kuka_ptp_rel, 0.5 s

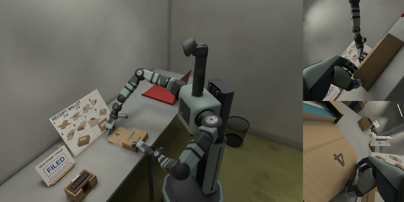R joints 111 45 29 87 6 -10 -87, 575 -285 6, 10 -9 -99, 71 71 1, 21, tips 13 15 90, 14 62 91, 6 37 54, -8 35 49. L joints 78 34 48 114 -43 18 -117, 438 -47 47, 38 -59 -71, -38 60 -70, 27, tips 13 -20 104, 18 -59 105, 3 -60 106, -10 -54 102. Torso joints 694. Base. Camera 619 921 1061, -24 -80 -56, -95 31 -3

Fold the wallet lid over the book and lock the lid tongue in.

R: PTP_REL {A1 11.24, A2 2.06, A3 -1.02, A4 15.59, A5 7.02, A6 17.32, A7 -3.56}
R: GRIP(6.4)
R: SET_ring({ring_x 0.0, ring_y 1.1, ring_z -0.9})
L: PTP_REL {A1 -0.05, A2 -0.03, A3 -0.01, A4 -0.09, A5 -0.02, A6 -0.05, A7 0.02}
L: GRIP(26.2)
